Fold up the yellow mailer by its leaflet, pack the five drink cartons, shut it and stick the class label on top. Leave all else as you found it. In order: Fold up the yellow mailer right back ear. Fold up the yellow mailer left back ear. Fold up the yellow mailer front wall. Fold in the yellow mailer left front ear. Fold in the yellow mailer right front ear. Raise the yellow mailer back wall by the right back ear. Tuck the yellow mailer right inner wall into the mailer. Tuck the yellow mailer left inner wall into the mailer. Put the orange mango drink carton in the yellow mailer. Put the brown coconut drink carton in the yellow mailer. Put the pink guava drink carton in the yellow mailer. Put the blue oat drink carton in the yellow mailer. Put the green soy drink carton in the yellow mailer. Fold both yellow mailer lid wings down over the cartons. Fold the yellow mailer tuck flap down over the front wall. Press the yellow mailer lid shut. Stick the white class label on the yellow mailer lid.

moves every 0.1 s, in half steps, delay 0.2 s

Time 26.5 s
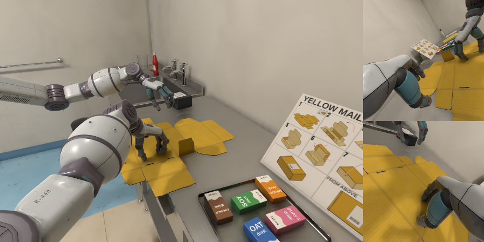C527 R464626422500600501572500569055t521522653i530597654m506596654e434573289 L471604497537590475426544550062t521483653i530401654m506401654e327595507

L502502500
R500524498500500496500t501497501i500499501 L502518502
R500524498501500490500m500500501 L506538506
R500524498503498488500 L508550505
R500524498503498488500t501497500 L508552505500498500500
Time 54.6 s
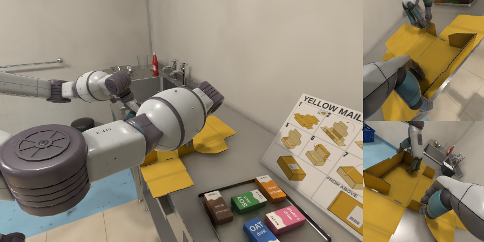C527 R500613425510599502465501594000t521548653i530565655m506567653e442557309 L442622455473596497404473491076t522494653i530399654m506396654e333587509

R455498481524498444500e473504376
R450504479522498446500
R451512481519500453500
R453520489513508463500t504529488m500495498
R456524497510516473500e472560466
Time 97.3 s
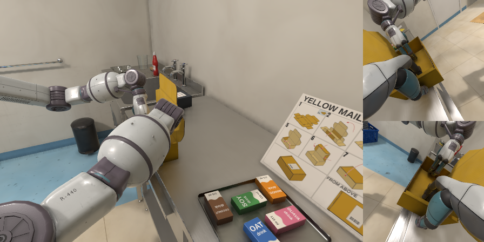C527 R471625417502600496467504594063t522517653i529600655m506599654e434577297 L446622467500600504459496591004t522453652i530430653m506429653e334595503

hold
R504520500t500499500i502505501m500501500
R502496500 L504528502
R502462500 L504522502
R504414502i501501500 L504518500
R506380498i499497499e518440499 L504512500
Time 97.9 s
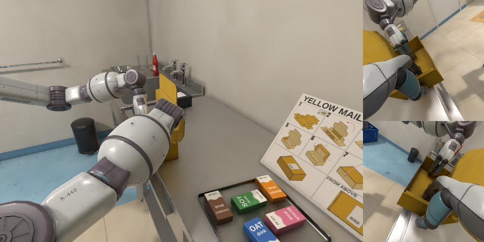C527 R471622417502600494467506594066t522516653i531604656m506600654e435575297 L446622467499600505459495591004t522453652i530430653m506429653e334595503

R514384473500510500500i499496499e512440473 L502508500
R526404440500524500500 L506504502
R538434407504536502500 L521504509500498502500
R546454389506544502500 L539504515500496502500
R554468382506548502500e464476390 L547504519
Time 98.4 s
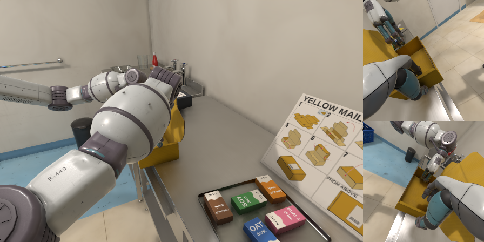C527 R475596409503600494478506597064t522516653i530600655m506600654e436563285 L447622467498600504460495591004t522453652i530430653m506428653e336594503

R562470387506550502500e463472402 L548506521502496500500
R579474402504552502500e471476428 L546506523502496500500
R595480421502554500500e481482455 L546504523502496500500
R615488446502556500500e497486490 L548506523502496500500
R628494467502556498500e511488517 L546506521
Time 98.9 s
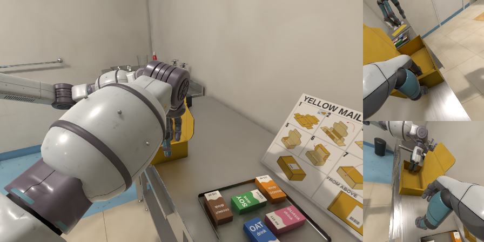C527 R495586378500600499529501596064t522516653i530600655m506600654e428557263 L461622473497600504457495590004t521453652i530430653m506428653e346590498

R633502483500554498500 L527506514500498500500
R634504491498554498500 L510504505
R632502493498554496500
R632502493498554496500e531484574
R634504493498552496500e532476584
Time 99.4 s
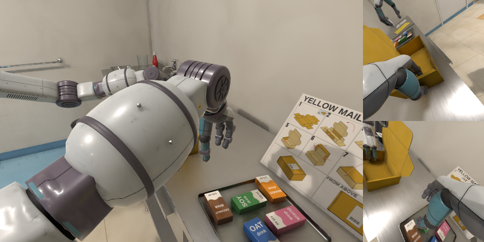C527 R526585372498600500568501573064t522516653i530600655m506600654e434554275 L467622476497600504455495589004t522453652i530430653m506428653e351587496

R634502493498552496500
R624502493498550494500
R616500496498546494500
R584502498498534494500
R536502503
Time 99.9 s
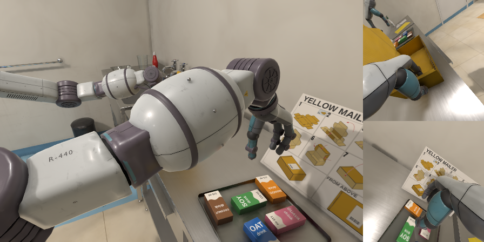C527 R560585369498600501594501533064t522516653i530600655m506600654e442547303 L467622476498600504455495589004t522453652i530430653m506428653e351587496

R508502501
hold
Lt504479492
R497530512t500502500i500499500 Lt502490497i500506498m500504499
R494570526t500506500i500496500m500498500 Lt499500500i500499500m500500501
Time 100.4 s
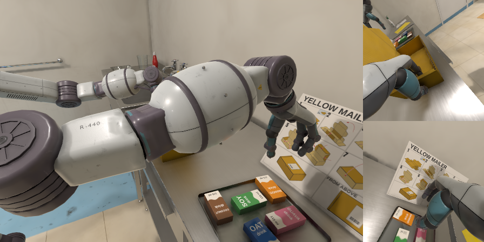C527 R568585369500600500597500523064t522516653i530600655m506600654e443545308 L467622476498600504455495589004t522453652i530430653m506428653e351587496

R492600535t500502500i500499500m500499500 Lt500501500m500499500
R493604537t500499500e497544518 L500504502i500499500
R492604531e495540516 Lt500500499i500499500m500499499
R495604518e493542519 Lt500501500i500499500m500498500
R498588506500498500500e493538517 L500494500t500506500i500494500m500494500
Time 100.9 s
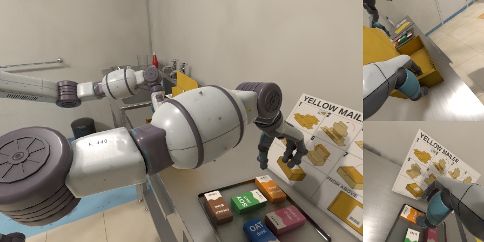C527 R566606376500600500597500523061t522518653i530599655m506599654e442556312 L467622476498600504455495589008t522456652i530428653m505426654e351587496

R500566502e495528512 L500480500t500512501i500487501m500489501
R500536500 L500466500t500514501i500484501m500488501
L500462500t500511501i500489501
L500474498i500496500
L500488500
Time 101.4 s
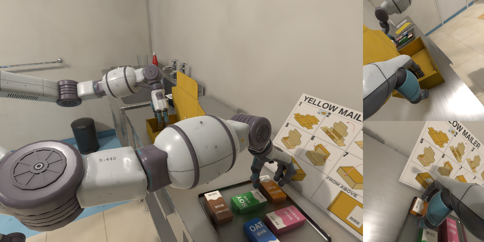C527 R566623378500600500597500524062t522517653i530599655m506599654e441562315 L467616476498600504455495589036t521469653i530412654m505413654e352585497

R500504500
hold
L500502500
hold
hold
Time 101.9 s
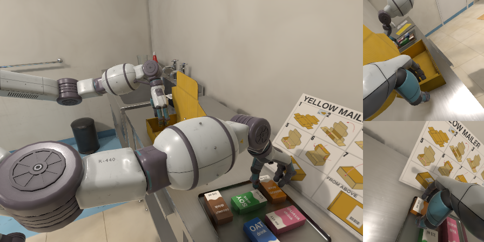C527 R566623378500600500597500524062t522517653i530599655m506599654e441562315 L467615476498600504455495589039t521472653i530412654m505412655e352584497

R496498498 L498500498
R496496498 L496498496
hold
hold
hold
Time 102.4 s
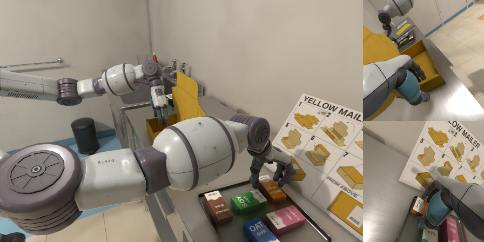C527 R565622377500600500597500524062t522517653i530599655m506599654e441562313 L466614476498600505455495589039t521472653i530412654m505412655e352584497

Rt500502500i500498500m500499500 L500468500
Rt500505500i500495500m500495500 L502434500
Rt500509500i500492500m500492500 L502414500
Rt500510500i500490500m500490500 L500424498500498500500
Rt500505500i500496500m500499500 L500452500
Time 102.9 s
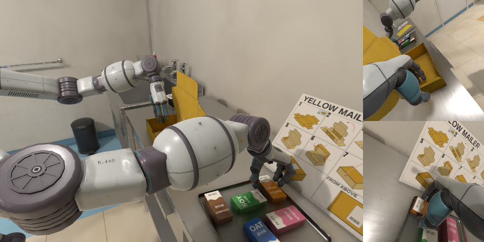C527 R565622377500600500597500524053t522521653i530594655m506595654e441562314 L467603476498600505455495589039t521472653i530412654m505412655e354580498

Rt500498500i499500500m500501500 L500484502500500500500
Rt500508499i500494499m500497500
Rt501519496i500487497m500492498
Rt502527494i500482496m500490498
hold
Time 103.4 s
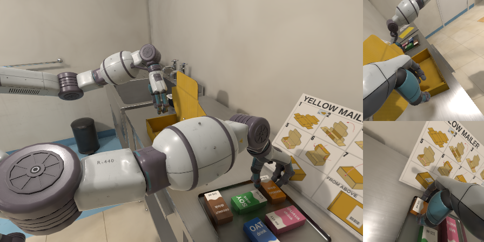C527 R565622377500600500597500524045t521525653i530590654m506591654e441562314 L466597476498600505455495589039t521472653i530412654m505412655e354577499

R500484500t502527493i500481496m500490498 L487490509490490507500
R500454500 L466474530475472516500
R498414500t502526493i500483496 L449462548465460522500e456506533
R496380502t502524494i499484496m500492497 L441460550461456523500e446508538
R480370505t502522495i499485496 L445464548459454523500
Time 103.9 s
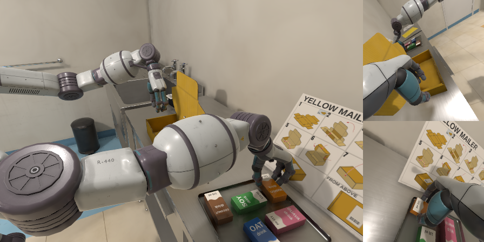C527 R566617377500600500597500524042t521527653i530589655m506589655e442558312 L462593479490599492443501582039t521472653i530412654m505412655e350578502

R457378509t502520496i499486497m500493498 L457472543459452521500
R425414515498498500500t502519496i500487497e495478432 L472482534461452517500
R395452521498496502500e488494417 L488488527463450513500
R374484527t502518496m501494498e482510419 L496494524465448510500
R366498531500496504500i500488497e481518429 L500498522465446508500
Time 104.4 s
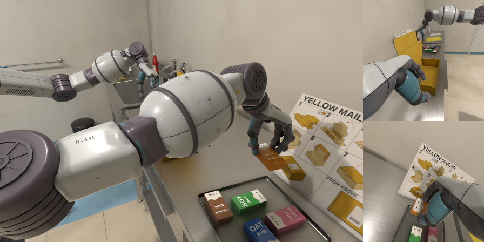C527 R554587380502600499597498525043t522526653i529589654m505589654e441550297 L450585489485587452413512548039t521472653i530412654m505412655e334585509

R366500533500494502500e482514439 L501496520464446506500
R364504531500494504500e485512453 L499502520466446506500
R364504531t501520496i500487498e485510461 L499500518466446506500
R366502531500496504500t501522495i500486497m500493498e488506471 L499500516464446506500
R368506537498494504500e493508484 L499502514464446506500
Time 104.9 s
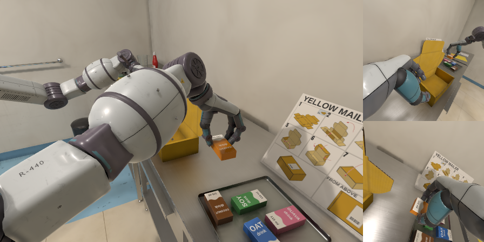C527 R518586388502600500596498529043t522526653i530589654m506589654e436554281 L451583494510566426401511497040t521472653i530412654m505412655e317597510

R371506549498494504500t502521495e500510504 L499498514466444506500
R384508568498496504500t502520496i499487497e510512531 L499500514466444506500
R404508593500496504500e519512565 L501500512466446506500
R430510615500494504500e525510595 L501498512466446506500
R457512629498494502500e526510614 L501498510466446506500
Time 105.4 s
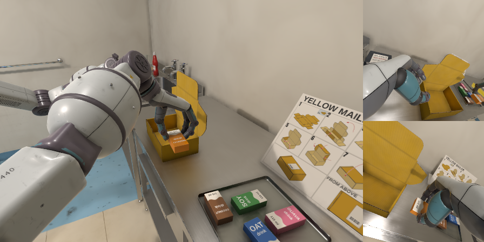C527 R485587402502600500595498532043t522526653i530589654m506589654e437557284 L452581498545543422415495448040t521472653i530412654m505412655e300605510

R475514634498496502500e523508627 L503500508466446508500
R483514635500496502500e515506629 L504498506466446508500
R487512635500496500500e507502628 L502496504474458506500
R487512635500494498500e501502628 L502498500488478501500
R489522627e494506615
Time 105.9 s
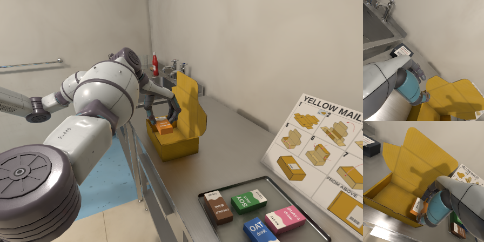C527 R476590436499600499593501536043t522526653i529589654m506589654e441558317 L454580502577526441449468420040t521472653i530412654m505412655e298615502

R490546609502496498500e489516595 L500502502500500500500
R493548573
R498526530
hold
hold
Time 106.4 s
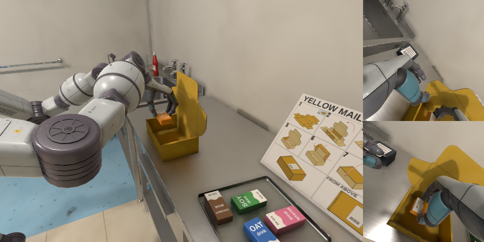C527 R473599464500600498592501539043t522526653i529589654m506589654e439561339 L454580503580524445454465418040t521472653i530412654m505412655e298616501

hold
hold
R500502502
R500502502 L500502502
R500502502 L500500502
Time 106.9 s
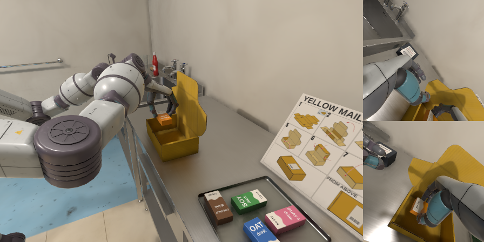C527 R473599463501600499592500539043t522526653i529589654m506589654e439561339 L454580502580524445454466418040t521472653i530412654m505412655e298616501

hold
hold
hold
R498538500
R498578500
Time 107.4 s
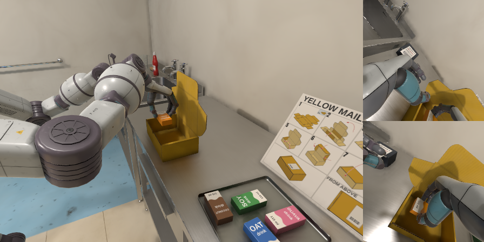C527 R473599464501600499592500539043t522526653i529589654m506589654e439561339 L454580502580524445454466418040t521472653i530412654m505412655e298616501

R498600500e488546497
R500590502e490538497
R500572500e490532497
R498552498e492526499
R500520500e496510498
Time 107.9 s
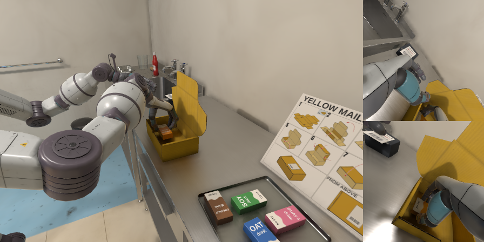C527 R473622464500600499592500539043t522526653i529589654m506589654e436572338 L454580502580524445454465418040t521472653i530412654m505412655e298616501

hold
hold
hold
Rt501516497i500490498m500495499
Rt500505499i500497499m500498499
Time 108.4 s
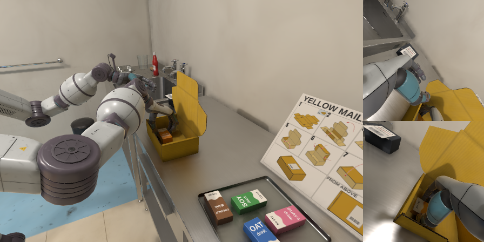C527 R473623464501600500592499539043t522526653i529588654m506589654e436573338 L454580502580524445454466418040t521472653i530412654m505412655e298616501

Rt500499500i500501500m500501500
R500510500
R500492500i500501500m500501500
R500464500t500499500i500501500m500501500
R500432500t500498500i500503500m500503500
R498414500t500495500i500506500m500505500e512456503
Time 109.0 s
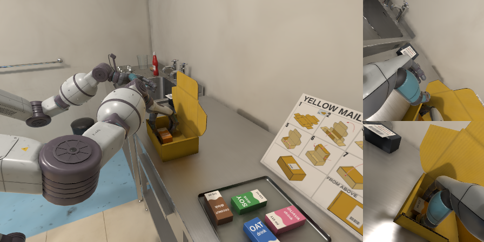C527 R473621464501600499592500539047t521524653i529591654m506591654e436572338 L455580503580524445454466418040t521472653i530412654m505412655e298616501

R498406500t500496500i500505500e514450505
R500412500e513454507
R500446500
hold
R500502500
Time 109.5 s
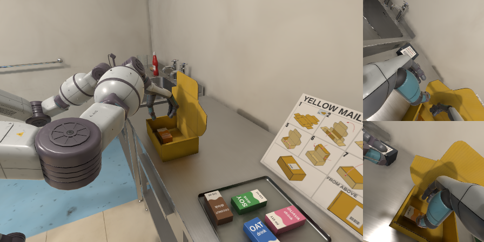C527 R473599464501600500592499539056t521520653i530596654m506596654e439561339 L454580502580524445454466418040t521472653i530412654m505412655e298616501

hold
hold
hold
R500500498
hold
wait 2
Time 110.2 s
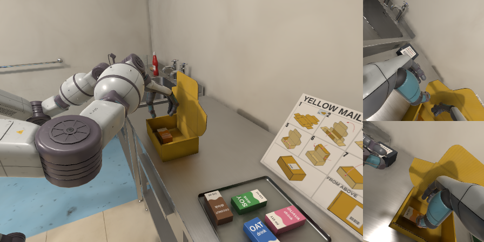C527 R473599464501600499592500539056t521520653i530596654m506596654e439561339 L454580502580524445454466418040t521472653i530412654m505412655e298616501

R504488446500502500500t500499500i500501500m500501500
R510478391500504500500e511496397
R515472363e509492373
R513470363500504502500e503490375
R511474367e498490378
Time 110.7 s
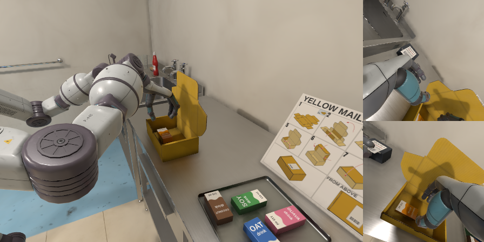C527 R475595446501600500593499538058t521519653i530597654m506597654e441561322 L454580503580524445454466418040t521472653i530412654m505412655e298616501

R513474373498504502500e492486378
R517474373e484484381
R523476370498504502500e478484383
R535476369500504502500e472482388
R545482373e469484394
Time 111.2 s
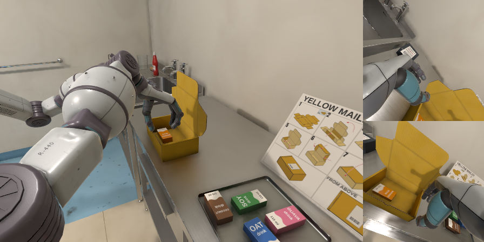C527 R479588411501600500594499535058t521519653i530597654m506597654e438557290 L454580503580524445454466418040t521472653i530412654m505412655e298616501

R560486384500504502500e470484408
R573494391e471486424
R583496398498504502500e474486438
R589498402500504500500e476486450
R590502404500504500500e479488457
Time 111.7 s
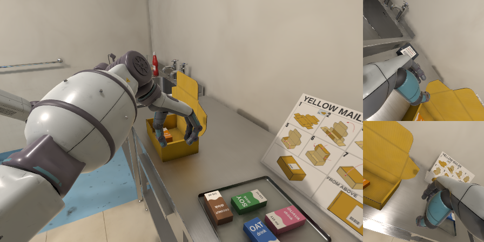C527 R496585380500600500595500532058t521519653i530597654m506597654e430553266 L454580502580524445454466418040t521472653i530412654m505412655e298616501

R591502401
R592500403500504500500
R584500410
R552500444
R519500481
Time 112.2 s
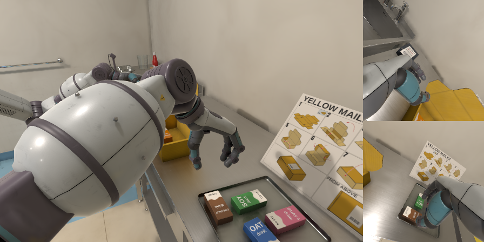C527 R520585355499600500596501529058t521519653i530597654m506597654e426551258 L454580502580524445454466418040t521472653i530412654m505412655e298616501

hold
hold
hold
R497544508
R493586517e496524500
